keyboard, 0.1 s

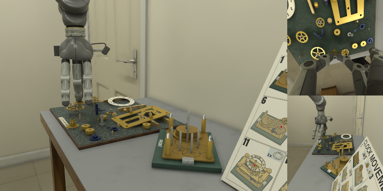R -204 168 746, 1 100 -4, 22 -4 -98, 5, tips 0 -16 175, 30 108 170, 0 12 177, -30 108 170. Base. Camera 267, 0 22 97, 100 -1 0

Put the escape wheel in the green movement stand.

> r2 x5 index 0 -3 1 ring 0 -3 1
